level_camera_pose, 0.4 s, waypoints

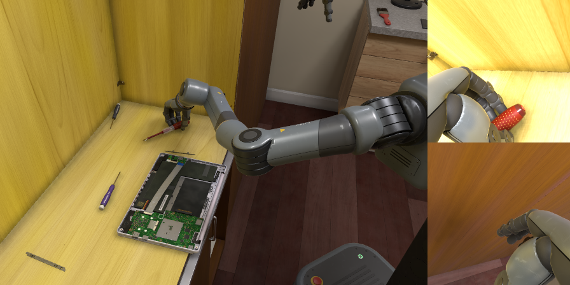R 334 423 1174, 0 100 0, -50 0 87, 96, tips 17 -13 122, 29 106 124, 6 107 125, -18 107 121. L -86 803 1079, -2 100 1, 57 2 -82, 21, tips 17 -28 124, 25 -66 124, 6 -65 125, -14 -62 121. Camera 1582, 3 63 77, 100 -4 0
R584606543500600500450500587096t500500500i500500500m500500500r500500500 L479701520498600501557502418021t500500500i500500500m500500500r500500500

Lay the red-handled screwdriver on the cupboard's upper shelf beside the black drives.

L479699520498600501557502418004t501481494i500507498m500505498r500502499
